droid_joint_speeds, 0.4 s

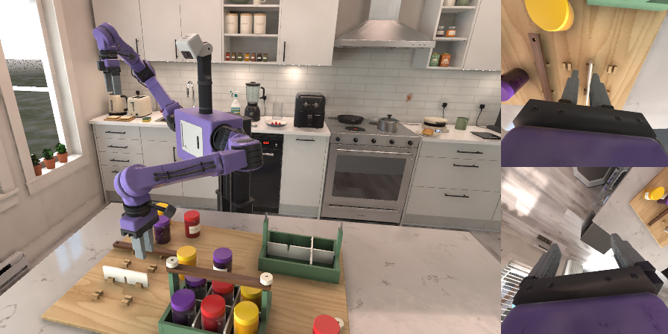R joints 160 33 63 84 24 -148 107, 386 -174 1402, 0 0 -100, 0 100 0, 94. L joints 114 66 63 80 67 106 99, 538 463 1044, -1 1 -100, 86 52 -1, 24. Torso joints 807. Base. Camera 753 1171 1564, -60 -72 -36, -77 63 2

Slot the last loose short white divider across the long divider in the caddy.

[0.00, 0.00, 0.00, 0.00, 0.00, 0.00, 0.00, 0.00, -0.13, -0.23, 0.07, -0.24, 0.07, -0.04, 0.19, 0.75, 0.000, 0.000, 0.000, 0.000]
